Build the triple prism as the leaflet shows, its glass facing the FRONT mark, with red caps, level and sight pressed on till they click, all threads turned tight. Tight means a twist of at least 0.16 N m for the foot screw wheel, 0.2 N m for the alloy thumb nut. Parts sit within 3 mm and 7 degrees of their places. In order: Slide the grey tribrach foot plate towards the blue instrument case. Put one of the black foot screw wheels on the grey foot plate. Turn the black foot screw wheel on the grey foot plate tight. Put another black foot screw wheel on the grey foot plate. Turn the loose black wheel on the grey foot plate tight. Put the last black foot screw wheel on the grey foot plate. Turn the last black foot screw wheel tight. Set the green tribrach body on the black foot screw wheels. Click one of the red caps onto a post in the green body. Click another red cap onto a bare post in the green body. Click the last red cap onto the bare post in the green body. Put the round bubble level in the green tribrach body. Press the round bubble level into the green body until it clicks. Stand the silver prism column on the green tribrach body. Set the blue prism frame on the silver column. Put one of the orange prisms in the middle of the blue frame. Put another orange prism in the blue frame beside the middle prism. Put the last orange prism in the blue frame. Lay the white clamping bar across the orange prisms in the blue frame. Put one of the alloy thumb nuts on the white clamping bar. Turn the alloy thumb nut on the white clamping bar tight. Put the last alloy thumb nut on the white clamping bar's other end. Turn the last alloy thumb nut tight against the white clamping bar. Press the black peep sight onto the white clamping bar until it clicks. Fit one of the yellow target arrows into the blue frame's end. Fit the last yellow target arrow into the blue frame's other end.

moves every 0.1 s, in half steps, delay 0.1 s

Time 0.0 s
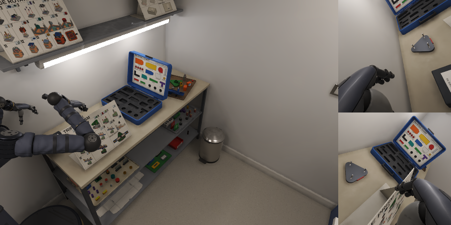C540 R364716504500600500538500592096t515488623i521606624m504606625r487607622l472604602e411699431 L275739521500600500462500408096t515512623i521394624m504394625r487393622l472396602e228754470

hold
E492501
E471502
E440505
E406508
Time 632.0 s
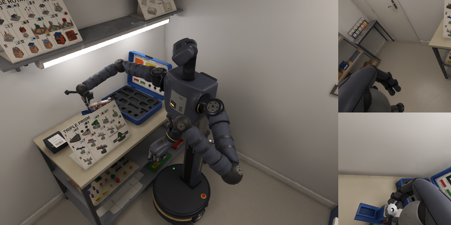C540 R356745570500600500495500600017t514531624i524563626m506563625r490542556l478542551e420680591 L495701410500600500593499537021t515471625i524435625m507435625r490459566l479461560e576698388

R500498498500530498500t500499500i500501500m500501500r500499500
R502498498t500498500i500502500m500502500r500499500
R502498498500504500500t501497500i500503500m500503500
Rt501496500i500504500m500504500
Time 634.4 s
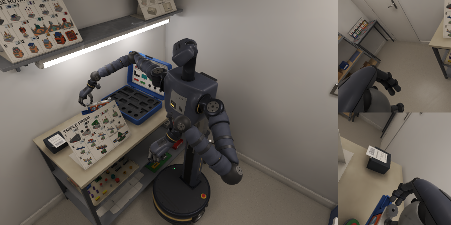C540 R357746570501600500421501439034t515523624i523571625m506572625r490540566l479539559e444674617 L495701410500600500593499537021t515471625i524435625m507435625r490459566l479461560e575699388

R498500502500430500500
R500500500500422500500t500503500i500499500m501498500
R498498498498410500500t500505500i500491500m501490500
R498498498498400500500m500493500
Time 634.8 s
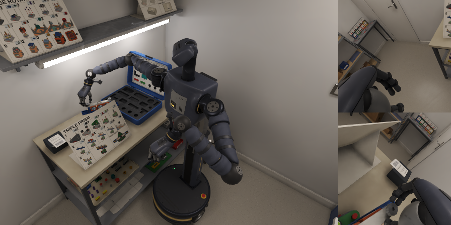C540 R357746571501600501458501409032t515524624i523570625m506571625r490540566l479539559e439676613 L495700410500600500593500537021t515471625i524435625m507435625r490459566l479461560e575699388

R498500498498404500500t500505500i500496500m500495500
R498500498500416500500t500504500i500502500m500495500
R500500500502446500500t500501500i500499500m500499500
R502500500502478500500t501507498i499494499m500496499r500500498l500500499
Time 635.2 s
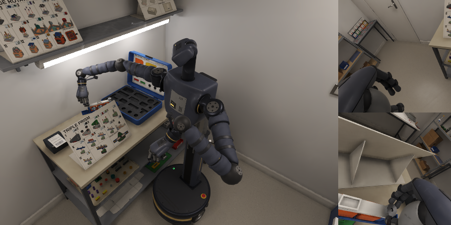C540 R356745570500600499522499402021t515528625i524566625m507563626r490540566l479539559e424679597 L495701409501600500593499537021t515471625i524435625m507435625r490459566l479461560e575699388

Rt501515495i499491498m499494497r500500497l501500497
Rt502518494i499491497m499493496
R502502502500526500500t501514496i499492498m500494498r500500497
R500502500500558500500t501512497m500495498r500500497l501500497
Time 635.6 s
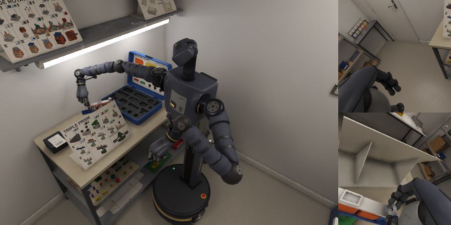C540 R356745570500600500519500402017t514530624i524564625m506561624r490540563l479539557e423679596 L495701410501600500593499537021t515471625i524435625m507435625r490459566l479461560e575699388

R504500502502582500500t502512497
R506500504502598500500t503514496i499491498m500494498r500500497
R506500502500598500500t504517495i499490497m500493497r500501497l500500498e572488570
R504502500498590500500i498490497
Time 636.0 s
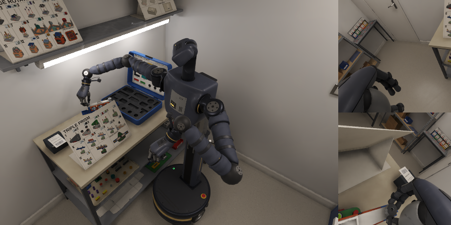C540 R357745570501600501463501407018t513530624i524563625m506562625r490540560l480539554e434676609 L495700410500600500593499537021t515471625i524435625m507435625r490459566l479461560e575699388

R502502498500578502500r500501497l500501498e544496536 Le500502500
R502502498500568502500t505518494
R502500498498562500500
R502500498500558500500r499501499l500501499
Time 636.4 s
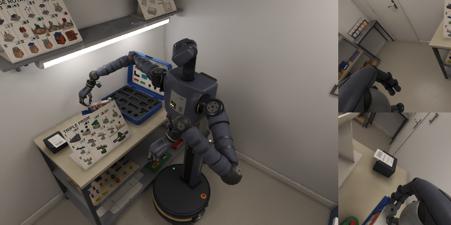C540 R357745570501600500417501444017t514530624i524563625m506562624r490541557l479540552e444674618 L495701410500600500593499537021t515471625i524435625m507435625r490459566l479461560e575699388

R502500498500556500500
R502500498500558502500
R500500498502566500500t505517495r500502499l500501500
R500500496502576500500
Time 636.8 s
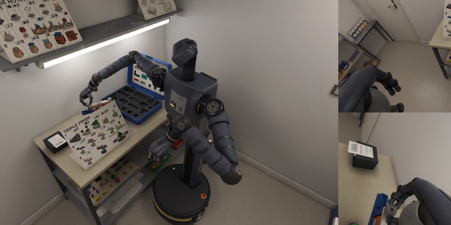C540 R357745570501600500401501486017t514530624i524564625m506561624r490542556l479541551e444673618 L495701410501600500593499537021t515471625i524435625m507435625r490459566l479461560e575699388

R500500496500590500500
R498500496500602500500
R498500496502608500500
R498500496502610500500
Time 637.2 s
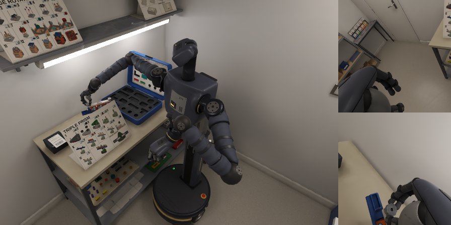C540 R357746570500600499411501545018t515530624i524564625m506561624r490543556l478542551e438675613 L495700410500600500593500537021t515471625i524435625m507435625r490459566l479461560e575699388

R498498496502612500500e432516426
R498498496502610498500
R498498498502600498500
R500498498500586498500t503515495i499491497m500494498e456510432
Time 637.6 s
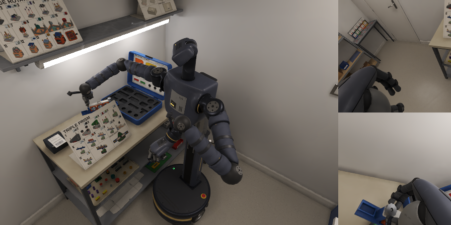C540 R356746570500600500479500598018t515530624i524564625m506561624r490543556l478542551e423680595 L495701410501600500593499537021t515471625i524435625m507435625r490459566l479461560e575699388

R500498496500560500500t501506498i499496499m500498499
R500496496500532500500t500499500i500501500m500501500
R500498498500512498500t500498500i500502500m500502500
R502498500500504498500t501497500i500503500m500503500
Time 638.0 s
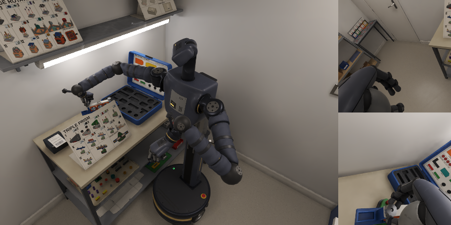C540 R356746569500600500508500600021t514528624i524565626m506563625r490543556l478542551e419680588 L495701410501600500593499537021t515471625i524435625m507435625r490459566l479461560e575699388

Rt501496500i500504500m500503500
Rt501495500i500505500m500507500r500498503l500500502
Rm500507500r500499503l500499503
Rm500506500r500498506l501498506
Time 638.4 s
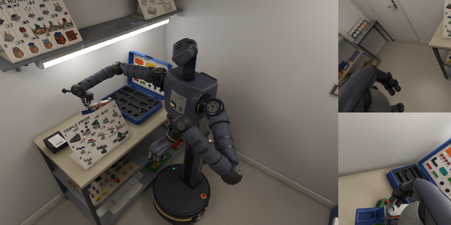C540 R356745569500600500509500600030t515524624i524570626m506569625r490542557l478541552e419680588 L495701410500600500593499537021t515471625i524435625m507435625r490459566l479461560e575699388

R500500500500496500500m500502500r500499503l501498505
R500500500500470500500m500499500l500500503
R500500502500440500500r500500502l500500502
R502500504498414500500l500500502
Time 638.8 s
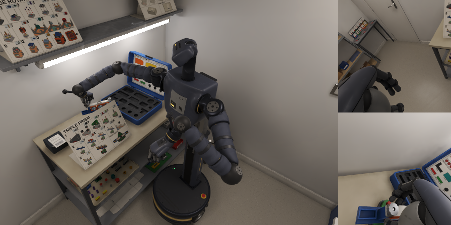C540 R356746569501600500486500599033t515523624i524571626m506571625r490541562l478540557e421680593 L495701409501600500593499537021t515471625i524435625m507435625r490459566l479461560e575699388

R502498504498398500500l501499502
R502498504498390502500r500500502
R502498502498388502500r500500502
R502500500500388500500
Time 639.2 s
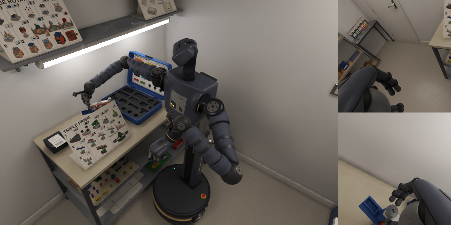C540 R357746570501600500420501560033t515523624i524571626m506571625r490541564l479539559e433676609 L495700410500600500593499537021t515471625i524435625m507435625r490459566l479461560e575699388

R500500500500390500500r500499501e559488555
R500500502498400500500r500499501
R500498502496412500500
R498496502496426502500
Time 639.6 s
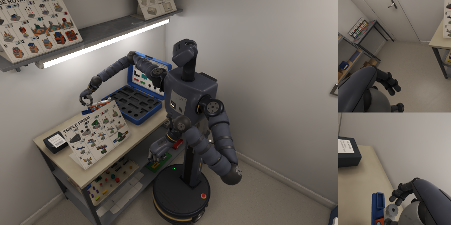C540 R357746570501600501400502491033t515523624i524571626m506571625r490540566l479539559e443674617 L495700410500600500593500537021t515471625i524435625m507435625r490459566l479461560e575699388

R496498502498434502500e508502508
R498500502498440500500 Le506494500
R498498500498444500500
R498500500500442500500
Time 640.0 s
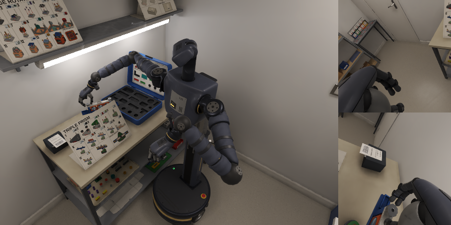C540 R357745570501600500415501448033t515523624i524571626m506571625r490540566l479539559e444674618 L495700410500600500593500537021t515471625i524435625m507435625r490459566l479461560e576698388

R498500502500438500500
R498500500500430500500
R500500500498422500500t500501500i499497500m500498500
R500500498498410500500t500509500i499494500m500496500
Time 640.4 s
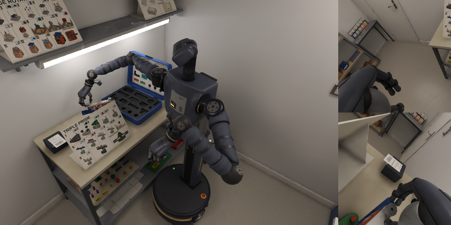C540 R356746571501600500451501413033t515523624i524570626m506571625r490540566l479539559e438676613 L495700410500600500593500537021t515471625i524435625m507435625r490459566l479461560e576699388

R498498498498400502500i500494500m500496500
R498498498500404502500t500503500i500494499m500496500e423512414
R498500498500416500500t500498500i500499499m500496500 Le500500500
R500500498500446500500m500496500e450510433
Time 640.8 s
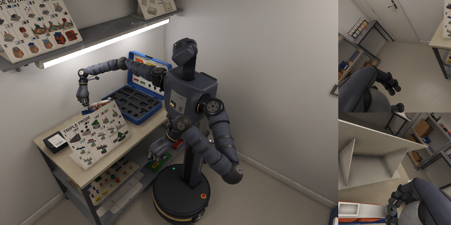C540 R356745570500600499516499401023t515528624i524565625m506565625r490540566l479539559e424679597 L495700410500600500593500537021t515471625i524435625m507435625r490459566l479461560e576698388

R502502500502476498500i500501500m500496500
Rm501500500
Rt500508499i500497500m500498499r500500499l500500499
Rt501515496i499493498m500495497r500500497l500500497
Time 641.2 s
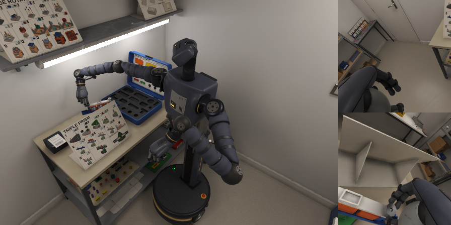C540 R356745570500600500527500404022t515528624i524566625m507563625r490540566l479539559e421679592 L495700410500600500593500537021t515471625i524435625m507435625r490459566l479461560e576698388

Rt501516495i499492498m499493497l501500497
Rt501510497i499494498m500495498r500500497
R500500500500502500500t501510497i499493498m500494498r500500497l501501497
R502498500500526500500
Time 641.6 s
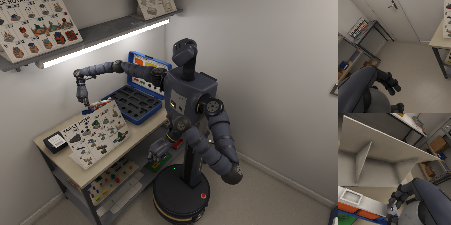C540 R356746570501600500526500403018t515531623i524565625m506562624r490540562l479539556e421679592 L495701409501600500593499537021t515471625i524435625m507435625r490459566l479461560e576698388

R502498502500558500500t501511497r500500497
R504498502500584502500t502513496r500501497l500500498
R504500502500598502500t502515496i499492498m499493498l500500498
R504498500500596500500t503516496r500501498
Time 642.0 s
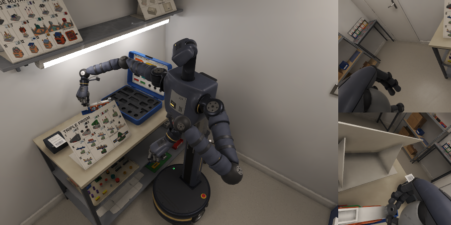C540 R356746570501600501481501402018t514531623i524564625m506562624r490540559l479540553e429677604 L495701410501600500593499537021t515471625i524435625m507435625r490459566l479461560e576698388

R504500498500588500500r499501498l500501499
R502500496500578502500i498491497m500493497l500501499
R502500498500568502500t504515495r500501499
R500500498498562502500e521494517
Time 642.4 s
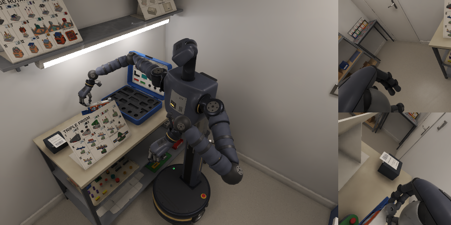C540 R356746570501600501427501431016t514531624i524564625m506561624r490541557l479541552e442675616 L495701410501600500593499537021t515471625i524435625m507435625r490459566l479461560e576698388

R500498498498558500500r500502499l500501499
R500498496500556500500
R500498498500558500500
R500498496500568500500
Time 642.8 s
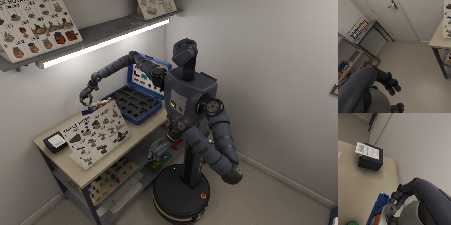C540 R357746570501600500405501467017t515531624i524564625m506561624r490543556l478542551e444673618 L495700410500600500593499537021t515471625i524435625m507435625r490459566l479461560e575699388

R500498496500578500500
R498498496500590500500
R496498496502600500500
R496498496502608500500
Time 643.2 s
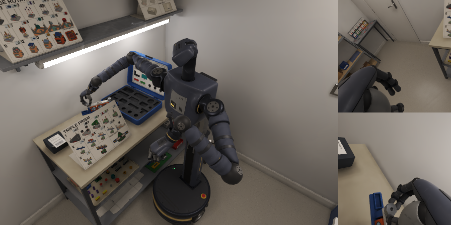C540 R357746570501600499407501536017t514531624i524564625m506561624r490543556l478542551e438675613 L495700410500600500593500537021t515471625i524435625m507435625r490459566l479461560e575699388

R496498496502612500500
R496496496502612500500e432516426
R498496496502612500500
R498496498502602500500
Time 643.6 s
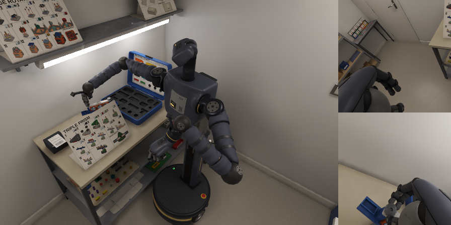C540 R356746570500600499453501588017t514531624i524564625m506561625r490543556l478542551e428678603 L495700410500600500593499537021t515471625i524435625m507435625r490459566l479461560e576698388

R500496498502586498500t504513496i498492498m500495498e458510432
R500496498500558498500t502506498i499497499m500498499
R500496496500532498500t500499500i500501500m500501500
R502496498500514498500t500498500i500501500m500502500
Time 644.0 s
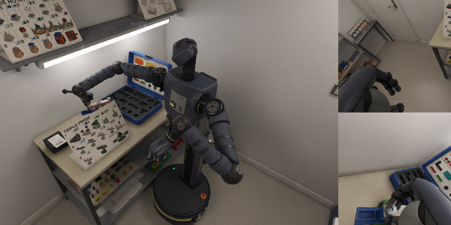C540 R356746569500600500506500600019t514530624i524566625m506562625r490543556l478542551e419680588 L495701410501600500593499537021t515471625i524435625m507435625r490459566l479461560e576698388

Rt500497500i500503500m500503500
Rt500496500i500504500m500503500
R500498498500500500500t501494500i500505500m500507500r500498503l500499503
Ri500502500m501508500r500497504
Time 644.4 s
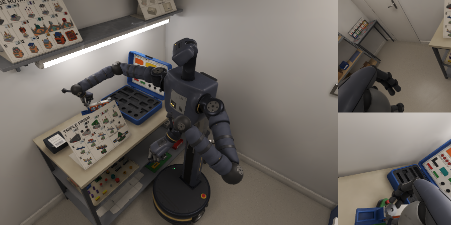C540 R356745569500600500508500600028t514526624i524570625m506567625r490543556l478541551e419680588 L495701410500600500593499537021t515471625i524435625m507435625r490459566l479461560e576698388

Ri500501500r500498507l501498506
Rm501502500r500500504l500499504
Rm500499500r500500503l500500503
Rr500500502l500500502
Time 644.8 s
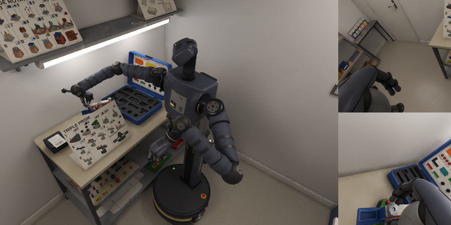C540 R356745569500600500508500600034t514523624i524571625m507572625r490541563l478540557e419680588 L495701410501600500593499537021t515471625i524435625m507435625r490459566l479461560e576698388

R502500502r500500502
R502502504r500500502
R502500504500484500500r500500502l501500501
R502500502500454500500
R502500502500424500500
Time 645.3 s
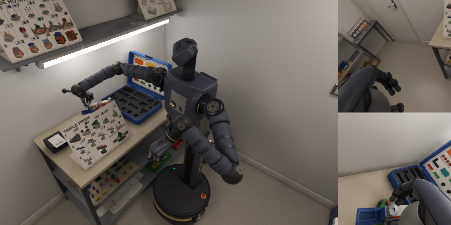C540 R356746570500600500499500600033t514523624i524571625m506571625r490541565l479540559e421680592 L495701409501600500593499537021t515471625i524435625m507435625r490459566l479461560e576698388

R504498502500404500500l500499501
R504498502498396500500
R504500502498392500500
R502500502498390500500
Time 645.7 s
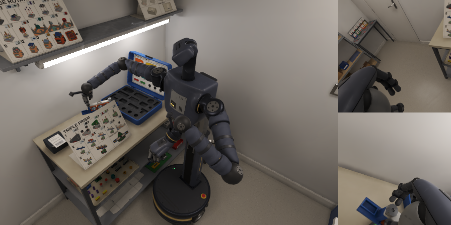C540 R357746570501600500434501576033t514523624i524571625m506571625r490541566l479539560e432676607 L495700410500600500593499537021t515471625i524435625m507435625r490459566l479461560e576698388

R500498502498392500500e563486561
R500498502498398502500
R500498500498408502500
R500498502498420502500e527494523
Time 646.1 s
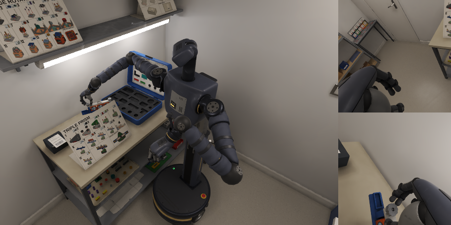C540 R357746570501600501400501508033t514523624i524571625m506571625r490541566l479539560e443673617 L495701410500600500593499537021t515471625i524435625m507435625r490459566l479461560e575699388

R500500502498430500500
R498500502498438500500
R498500502498444500500
R498498502498446500500
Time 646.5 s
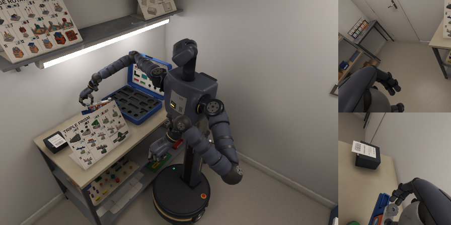C540 R357746570501600500407501463033t514523624i524571625m506571625r490541566l479539560e445673618 L495700410500600500593499537021t515471625i524435625m507435625r490459566l479461560e575699388

R498498500500444500500
R498500502500438500500t501506500i500496500m500496500
R500502502500432500500t501509500
R498500500498428502500i500496500m500495500
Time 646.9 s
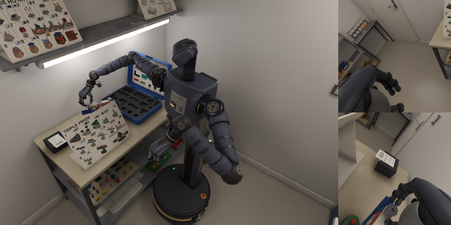C540 R357746571501600501430501429032t515524624i524570625m506570625r490541566l479539560e442675616 L495700410500600500593500537021t515471625i524435625m507435625r490459566l479461560e575699388

R498498498498430500500t500502500i500496500m500495500
R500498498498444500500t499502500i500501500
R500500498500470500500t499497500i500501500m500495500
Rt500505499i499498499m500499499
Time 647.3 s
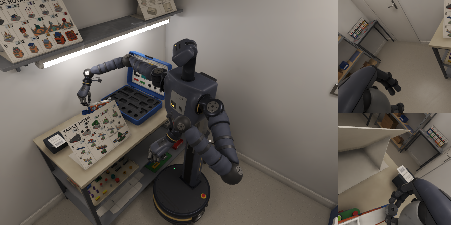C540 R356746570500600499473499404021t515529624i524567625m506564625r490541566l479539560e434677609 L495701410501600500593499537021t515471625i524435625m507435625r490459566l479461560e575699388

Rt501512497i499493499m500496498r500500497l501501498
R502500502t502519494i499490498m500494497
Rt501514496i499493499m500495498r500500497l501500497
R500500500500514500500t500511497r500500497l501500497
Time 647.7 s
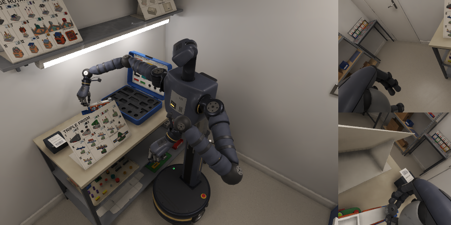C540 R357746571501600500475500403018t516532624i524565625m506564625r490541563l479540558e433677609 L495700410500600500593499537021t515471625i524435625m507435625r490459566l479461560e575699388

R502500500502542500500t500510497
R504500500502564500500r500500497l500500498
R504500500500572500500t503512497m500494498r500500497l500500498
R502500500500572502500t503515496i499493498m500493498l500500498e538494530 Le502500500
